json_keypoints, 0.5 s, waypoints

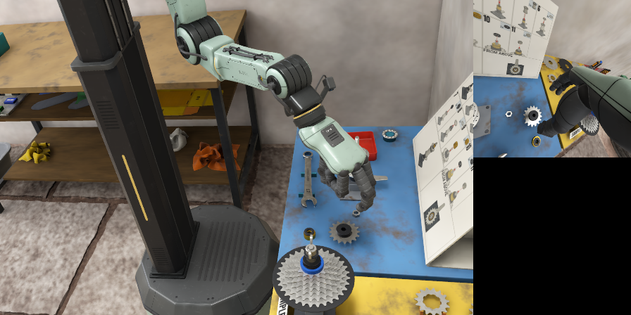R 510 -423 969, 0 0 -100, 72 -70 0, 87, tips 19 4 149, 31 110 152, 8 109 150, -14 48 80. Base. Camera 491 -1179 1679, -20 76 -62, 98 14 -14
{"arm": {"points": [509.8, -423.7, 1089.5, 471.1, -385.8, 969.7, 548.0, -460.6, 969.2], "thumb": [19.4, 3.5, 148.9], "index": [30.6, 110.5, 151.7], "middle": [8.2, 109.5, 150.1], "ring": [-13.5, 48.4, 79.8]}, "base": [0.0, 0.0, 0.000]}

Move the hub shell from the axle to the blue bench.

{"arm": {"points": [525.7, -344.8, 1132.6, 489.1, -317.2, 1012.5, 562.9, -373.2, 1012.8], "thumb": [19.4, 9.7, 148.9], "index": [30.7, 109.0, 150.0], "middle": [8.2, 98.5, 150.1], "ring": [-13.5, 48.4, 79.9]}, "base": [-0.1, 0.0, 0.000]}
